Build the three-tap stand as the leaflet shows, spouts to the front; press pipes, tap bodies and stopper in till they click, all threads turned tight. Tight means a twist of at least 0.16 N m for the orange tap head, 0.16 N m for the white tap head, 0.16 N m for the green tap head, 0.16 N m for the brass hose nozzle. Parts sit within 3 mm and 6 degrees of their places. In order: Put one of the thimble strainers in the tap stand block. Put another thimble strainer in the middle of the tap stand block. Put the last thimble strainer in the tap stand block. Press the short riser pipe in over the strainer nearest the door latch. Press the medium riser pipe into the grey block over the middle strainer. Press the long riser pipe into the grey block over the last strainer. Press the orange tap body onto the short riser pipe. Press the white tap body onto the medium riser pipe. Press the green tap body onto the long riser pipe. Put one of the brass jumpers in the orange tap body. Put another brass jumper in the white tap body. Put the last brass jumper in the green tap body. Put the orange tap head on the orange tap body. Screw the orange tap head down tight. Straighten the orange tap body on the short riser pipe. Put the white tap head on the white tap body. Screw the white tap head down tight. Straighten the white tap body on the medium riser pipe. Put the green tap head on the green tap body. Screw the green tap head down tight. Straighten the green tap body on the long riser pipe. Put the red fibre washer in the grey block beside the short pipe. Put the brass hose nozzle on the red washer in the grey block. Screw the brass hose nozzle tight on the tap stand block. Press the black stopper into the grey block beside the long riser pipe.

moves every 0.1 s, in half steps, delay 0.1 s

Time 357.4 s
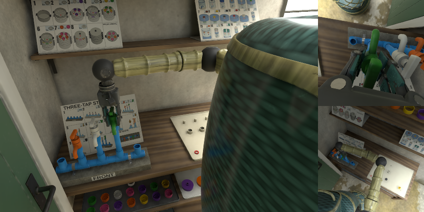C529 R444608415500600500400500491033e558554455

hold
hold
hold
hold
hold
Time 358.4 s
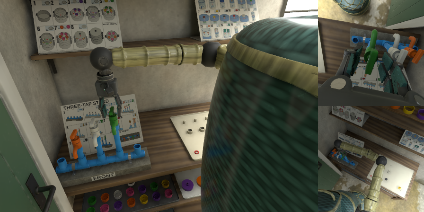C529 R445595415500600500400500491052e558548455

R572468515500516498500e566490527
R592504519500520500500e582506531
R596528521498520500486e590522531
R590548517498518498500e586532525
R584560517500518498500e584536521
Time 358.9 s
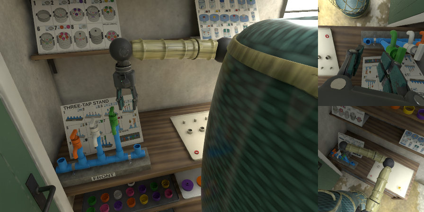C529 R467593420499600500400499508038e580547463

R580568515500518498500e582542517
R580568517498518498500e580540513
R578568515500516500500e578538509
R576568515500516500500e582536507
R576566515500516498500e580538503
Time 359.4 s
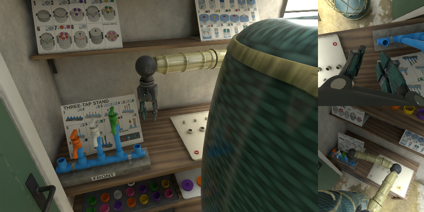C529 R489612424499600500403499524038e602557466

R578568515500516498500e580538499
R578568515500516500500e586534497
R576566517500516500500e584534493
R576568515500516498500e580538489
R576568515500518498500e582532487
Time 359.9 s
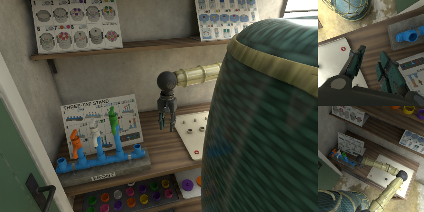C529 R508628428500600500407500537038e620565465

R576568515500518500500e584532483
R576566515500516500500e582532479
R578566515500516500500e582530475
R576566515500516500500e582526473
R576566517500516500500e578522471
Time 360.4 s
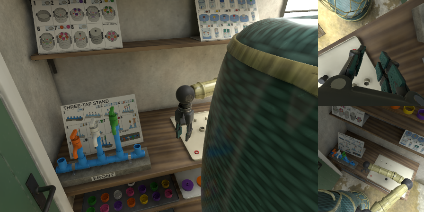C529 R529647433500600500414500551038e643574460

R574566517500516500500e576522469
R568564513500514500500e566522469
R558558511500512498500e554520473
R540548508500508500500
R524536504500506500500
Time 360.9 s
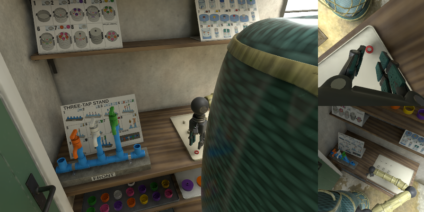C529 R547665437500600500422500563038e664581451

R512520502
hold
hold
hold
hold
R498514498
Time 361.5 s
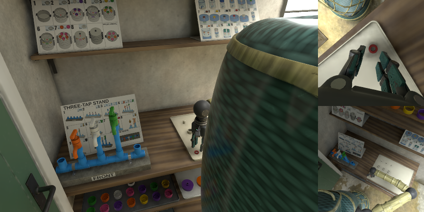C529 R549668437500600500423500564038e666582450

R496530498
R496534500
R498528500e496518496
R500518498
hold
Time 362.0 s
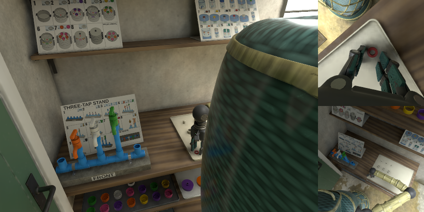C529 R548675437500600500423500564038e664585450

hold
R500500500500500500462
hold
hold
hold
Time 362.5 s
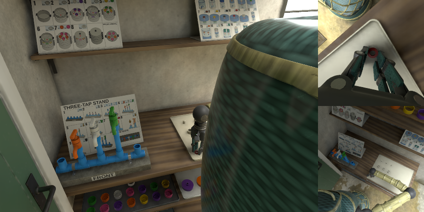C529 R549675437500600500423500564024e664585450

hold
hold
R488482498500498500500
R474460496500496500500
R448446494500492498500e454488524
R426442491500490498500e432492529
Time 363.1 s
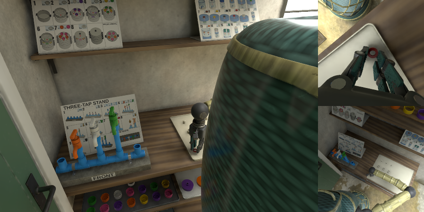C529 R545670436500600500422500562024e662583451

R414442489500488500500e416486533
R410444487500486500500e412482533
R408446487500486500500e408484529
R408448487500486500500e406484525
R406448489500486502500e406482521
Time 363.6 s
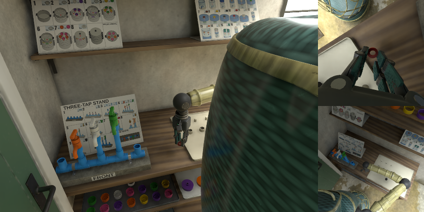C529 R521654433500600500415500552024e640580459

R408446487500486502500e406480517
R408446489500486500500e404480513
R408446491500486500500e404478509
R408448495500486502500e408476505
R408448497500486502500e410470503
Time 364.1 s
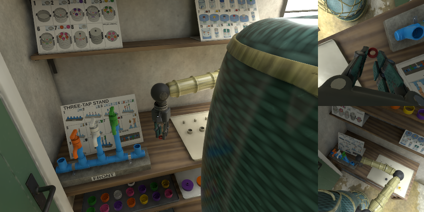C529 R496640430500600500408501540024e614574464

R408448503500486502500e410470499
R408446507502486500500e410472495
R410448511502488500500e418472493
R410448515500488502500e420466491
R412452517500488502500e422470487
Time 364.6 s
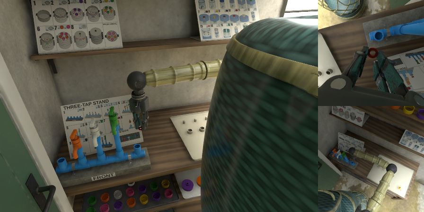C529 R468624433500600500404501527024e585564463

R420458517502488502500e428474485
R436470513502490502500e446480487
R456482510500494502500e462492490
R480492508
R496498504
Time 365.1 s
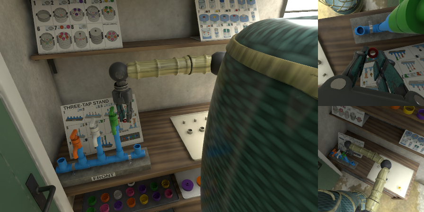C529 R453617436500600499402500520024e572560460

hold
hold
R502500500
R504500502 B500500501
B500500503
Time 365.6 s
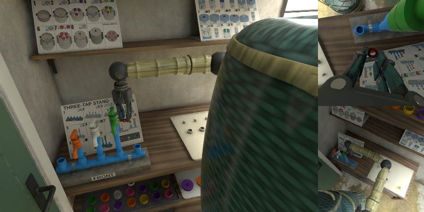C529 R453617436500600500402500520024e572560460

R502500502 B500500504
R504500504 B500500505
R508500506500502498500 B500500506
R510500508 B500500508
R512500510500502500500 B500500509
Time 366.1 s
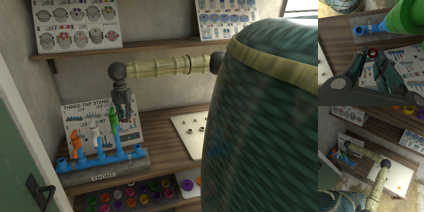C529 R452617435500600500402500519024e570560460

R512500510500504500500 B500500510
R516498512500504500500e520504506 B500500512
R518498514500504500500e522506506 B500500513
R522500516500504500500e520504506 B500500514
R524500520500504500500e526498508 B500500515
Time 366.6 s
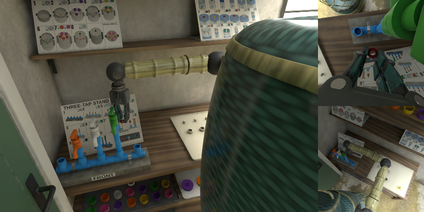C529 R451617434500600500402500518024e569560462

R526500520500506500500e526502508 B500500516
R528500522500506500500 B500500517
R530500524500506498500 B500500517
R530498526500506498500 B500500518
R532500528500508500500e540502512 B500500520
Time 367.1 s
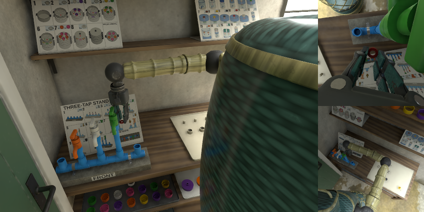C529 R450617433500600500401500517024e567560465

R534500528500508500500e542506512 B500500521
R536500530500508500500e542504512 B500500521
R538498530500508500500e540498512 B500500521
R540500532500508498500e542502512 B500500522
R540500534500508498500e542502512 B500500523
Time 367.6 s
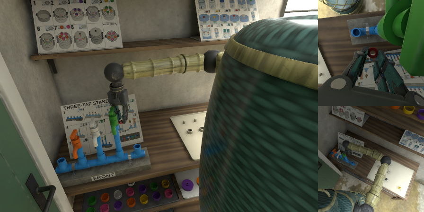C529 R449617432500600500401500517024e564560469

R540500534500508500500e548498514 B500500524
R542500534500510500500e548496514 B500500524
R544498536500510500500e550498514 B500500524
R544500536500510500500e552500514 B500500524
R544500538500510500500e552500514 B500500525
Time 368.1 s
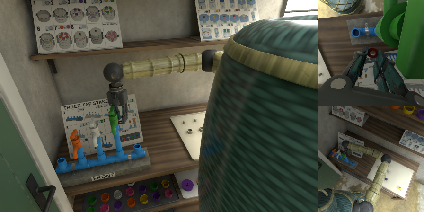C529 R449617432500600500401500516024e563560472

R544500538500510498500e552500514 B500500525
R546500538500510498500e554500515 B500500525
R546500538500510500500e554496515 B500500525
R546500538500510500500e556500515 B500500525
R546500538500510498500e556500515 B500500524
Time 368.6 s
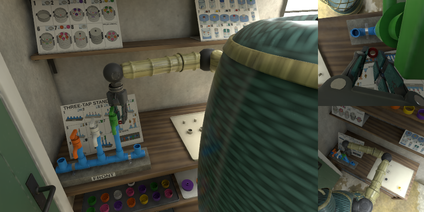C529 R449617432500600500401500516024e561560477

R546500538500510498500e556496515 B500500524
R546500538500510500500e554500513 B500500524
R544498536500510500500e554502513 B500500524
R544500536500508500500e554498513 B500500523
R544500536500508498500e552496512 B500500523
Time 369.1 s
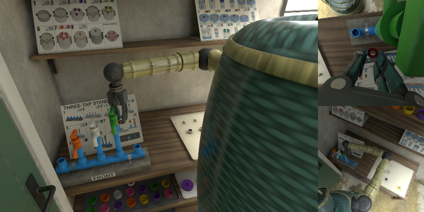C529 R449617432500600500401500516024e560560480

R544500536500510498500e554498513 B500500522
R542500534500510500500e550498510 B500500521
R542500534500508500500e550494510 B500500521
R540500532500508500500e550496510 B500500520
R538500530500508500500e546502508 B500500519
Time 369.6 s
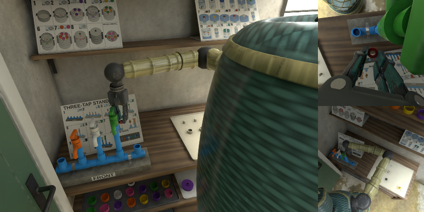C529 R450617433500600500401500517024e559559483

R538500530500508498500 B500500519
R536500530500508498500 B500500518
R534498528500508500500 B500500516
R534498526500508500500e546500508 B500500515
R532498526500506500500e540502506 B500500515
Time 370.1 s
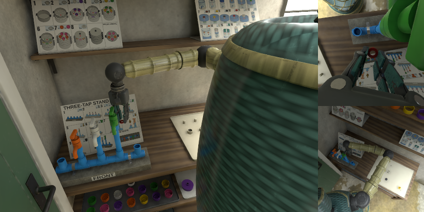C529 R451617434500600500402500518024e560558486

R528500524502506500500e538502506 B500500514
R526500520502506500500 B500500512
R526500520500506500500 B500500511
R524498518500506500500 B500500510
R520498518 B500500509
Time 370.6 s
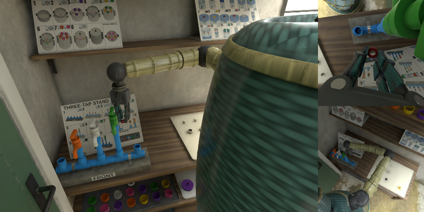C529 R452617435500600500402500519024e561558487

R518500514500504498500 B500500507
R516500512 B500500506
R514500510500502500500 B500500505
R512500508500502500500 B500500503
R510500506500502500500e516508502 B500500502
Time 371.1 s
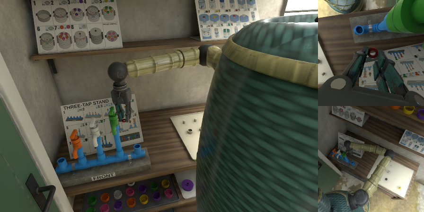C529 R453617436500600500402500519024e562556488

R508498506500502500500
R506500504500502500500
R504498504
hold
hold
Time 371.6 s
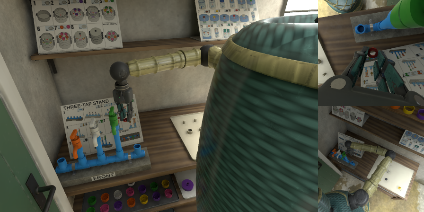C529 R455617437500600500402500520024e564557488

hold
R476496500500498500500
R450494502500494500500
R424490501500490500500e434502489
R406488501500488500500e416502483
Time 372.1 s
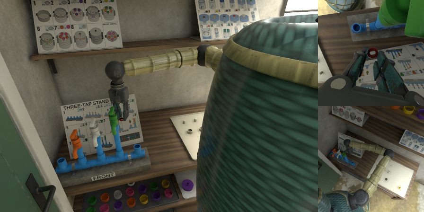C529 R447616438500600499401500517024e559556487

R398488499502486500500e408496479
R396486495502484502500e408496475
R396486485502484502500e404498469
R396486479502486502500e404494465
R398486467502486502500e406492461
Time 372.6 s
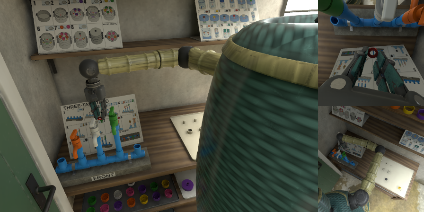C529 R417613435501600500400501502024e529556479

R402486457500484502500e408492457
R409488445500484502500e412498453
R415492437500484502500e414500449
R421498429502484502500e418496447
R427510427502486502500e423504445
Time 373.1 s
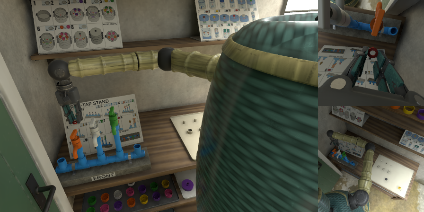C529 R395610423501600499401501489024e509555468

R439538433500488502500e438516451
R453568446500490502500e452532458
R468590460500494502500e466546466
R476598468500496502500e478552472
R480596474500496502500e480546474
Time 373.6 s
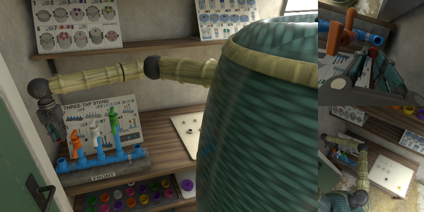C529 R381626408501600500402501480024e493561455

R482590476500496502500e482544474
R490572484e490536482
R496548490502498502500e498528490
R500524496e500514496
R500508498
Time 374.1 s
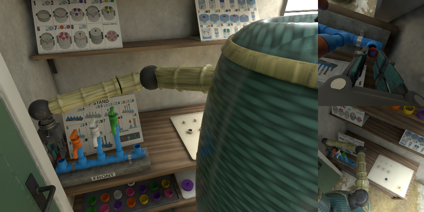C529 R378645403500600500403500477024e488572449

hold
hold
R502508500
R504516502
R504518500
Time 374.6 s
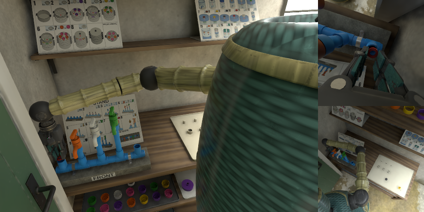C529 R378646403500600500403500477024e488572449

R502514500
hold
R500504500
R500504500500500500500
hold
R500504500500500500510
hold
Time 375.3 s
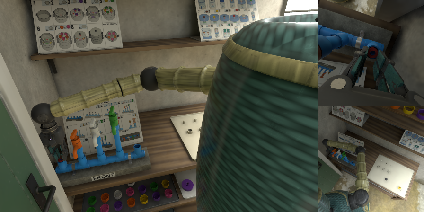C529 R378648403500600500403500477024e489573449

hold
hold
hold
hold
R502480500
R504456500e502482508
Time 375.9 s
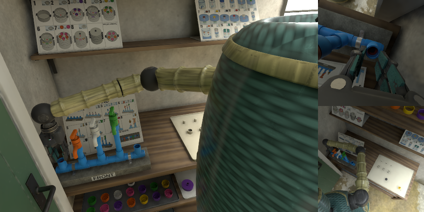C529 R378648403500600500403500477034e489573449

R508428500500498500500e506470514
R514412502e512460520
R518400502500496500500e512450522
R520400504e514448522
R526402504500494498500e516450522
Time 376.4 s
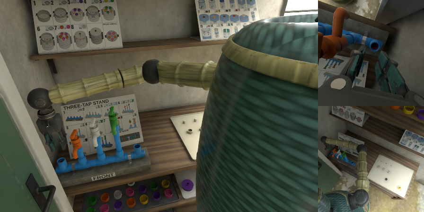C529 R382626404499600500403499475034e492561455

R534406506500492498500e526458526
R554420513500488498500e540462536
R574436517500484498500e556468547
R586446519500482498500e564478549
R590450519498482498500e570482549
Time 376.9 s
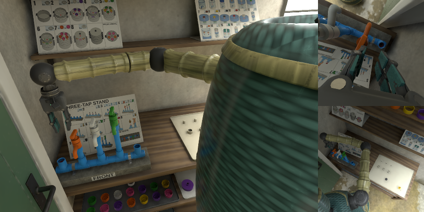C529 R393606407499600501406500467034e501553463

R590452521498482498500e572476547
R590458519500482498500e572480543
R590456521500480498500e574480541
R592460521500480498500e576484539
R596468521500480498500e582492537
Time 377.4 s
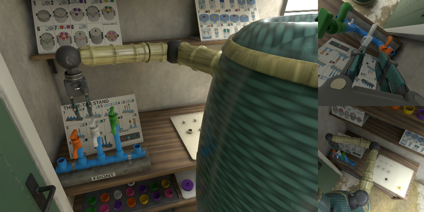C529 R420592413499600500414499449034e525546477

R596474521500480498500e582490533
R594484521498480496500e580496529
R586488519498482498500e578498525
R566496515500486498500e564498519
R546498508500490498500e540502510
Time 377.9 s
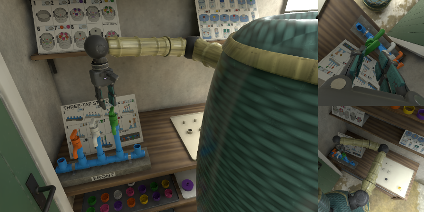C529 R445587419499600500424499435034e546545485

R522500504e518504504
R506500500e504498500
hold
hold
hold
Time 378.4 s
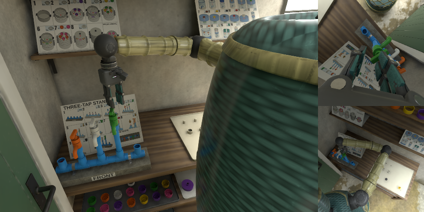C529 R449587420500600500426500433034e549545486

R502500502 B500500501
B500500503
R504500502500502500500 B500500506
R506500504 B500500508
R508500506500502500500 B500500510
R512498510500502500500 B500500512
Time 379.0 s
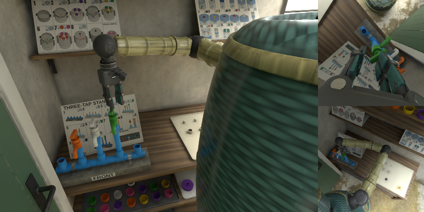C529 R448587419500600500427500432034e547545486

R514498514500504500500 B500500514
R518500516500504500500 B500500515
R522500520500506500500 B500500517
R524500522500506500500e530506510 B500500519
R526500524500506498500e534508508 B500500520
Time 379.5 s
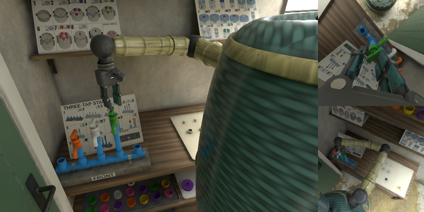C529 R446587417499600500427499431034e544544486

R528500528500508498500e540500508 B500500521
R530498530500508500500e546498510 B500500522
R534500532502508500500e548500510 B500500522
R536498534502508500500e550498510 B500500523
R536500534500508500500e552504510 B500500524
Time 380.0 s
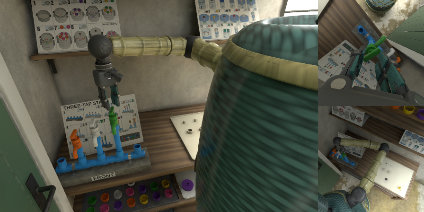C529 R445587416500600500428500430034e541545487

R534500534500508500500 B500500524
R536500536500510500500 B500500524
R538498536500510500500 B500500523
R538498536500510498500 B500500523
R538500536500508498500 B500500522
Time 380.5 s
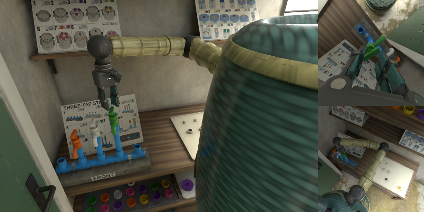C529 R444587415499600500428499430034e539545488

R536500534500508500500e552508508 B500500521
R536500534500508500500e552506506 B500500520
R534500532500508500500e550498506 B500500519
R532498530500508500500e548498506 B500500518
R530498528500508500500 B500500516
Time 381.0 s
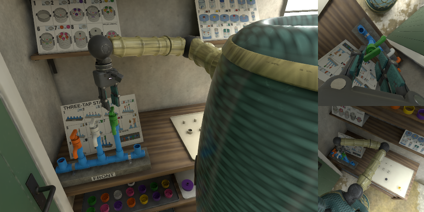C529 R445587416500600500429499430034e540545489

R528500526500508498500 B500500514
R526500524500506498500 B500500513
R522498522502506500500 B500500511
R520498518502506500500 B500500508
R518500516500504500500 B500500506
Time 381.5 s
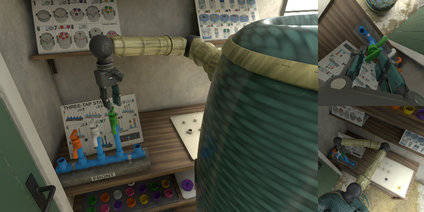C529 R446587417500600500428500431034e541545489

R516500512500502500500 B500500504
R512500510500502500500
R508500508
R506498504500502500500
R504498502
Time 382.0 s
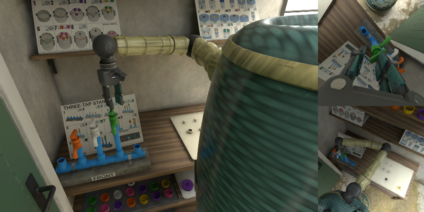C529 R448587419500600500427500432034e545545490

hold
hold
R516504510500496500500
R534508524500492500500
R556510541500486500500
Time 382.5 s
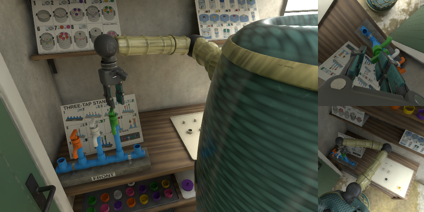C529 R450587421500600500427500432034e548545490

R570510549500482500500
R574520553500482500500
R574532553500482500500
R572540553500482498500
R572542553502482498500
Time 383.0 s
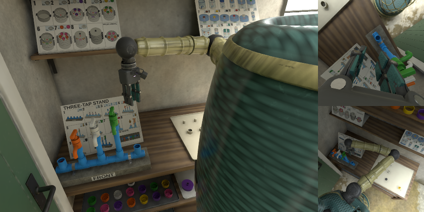C529 R467593434499600500438499421034e575545489

R570542553502484500500
R570540553500484500500e604492471
R568538549500484500500e594488469
R562536545502484500500e582488469
R546528534502488500500
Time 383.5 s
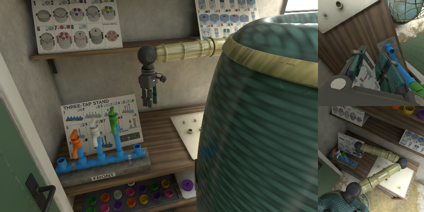C529 R487604449500600500452499412034e603544482

R530518522500492498500
R514508510
hold
hold
hold
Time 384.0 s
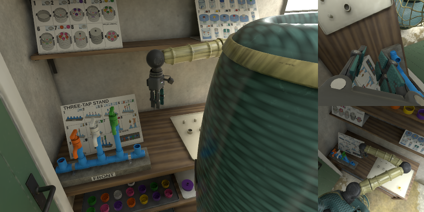C529 R494609454500600500458500409034e612543478

hold
hold
R498498498
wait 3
R522506500500496500500
R550514502500490500500
